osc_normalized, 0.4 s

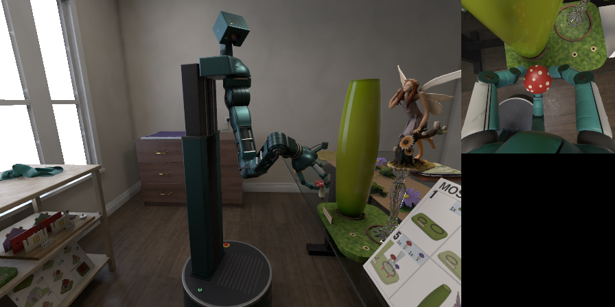R 467 -183 144, 58 8 -81, -30 -90 -31, 35, tips 0 -31 152, 25 14 152, -15 9 152. Base. Camera 415 -1021 458, -34 91 -24, 94 34 -2

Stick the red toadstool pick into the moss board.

[0.263, -0.498, -0.059, -0.008, 0.055, -0.126, 0.72, 0.000, 0.000, 0.000, 0.000, -0.006, 0.003, 0.000, 0.000, 0.000, 0.000, 0.000, 0.000]
